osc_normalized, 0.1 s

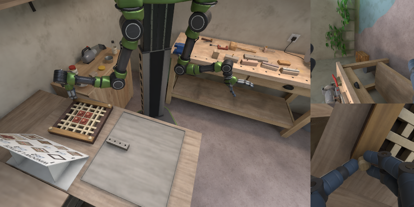R -6 -679 66, 6 -1 -100, 100 -5 6, 7, tips 0 -13 144, 12 10 146, -12 12 145. L 401 520 149, 66 62 -42, -30 -28 -91, 126, tips 0 75 145, 12 -74 147, -12 -74 147. Base. Camera 915 -400 882, -61 25 -75, 34 94 4

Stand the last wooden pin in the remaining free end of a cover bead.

[0.000, 0.000, 0.000, 0.000, 0.000, 0.000, 0.83, 0.000, -0.012, 0.001, 0.000, 0.021, 0.001, 0.000, 0.021, 0.002, 0.000, 0.000, 0.000, 0.000, 0.000, 0.000, -1.00, 0.000, 0.000, 0.000, 0.000, 0.000, 0.000, 0.000, 0.000, 0.000, 0.000, 0.000, 0.000]
